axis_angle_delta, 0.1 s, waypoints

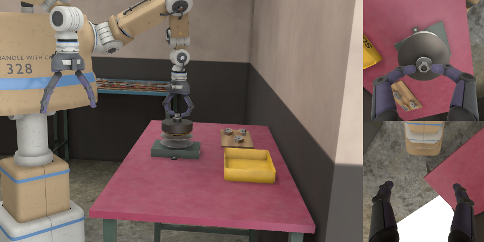R 284 7 280, 0 0 -100, 0 100 0, 126, tips 0 -74 146, 0 74 147. L 131 536 152, 0 0 -100, -92 -39 0, 29, tips 0 23 130, 0 -22 130. Base. Camera 1329 -482 513, -73 64 -23, 65 76 3

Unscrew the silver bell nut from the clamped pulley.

right position: 0.0 0.0 0.0; rotation: 0.75 -0.65 0.08 0.1
left position: 0.0 -0.2 0.1; rotation: 0.00 0.00 -1.00 40.8; gripper: 2.9; thumb: 0.0 0.0 0.0; index: 0.0 -0.1 -0.1
base: 0.0 0.0 0.0
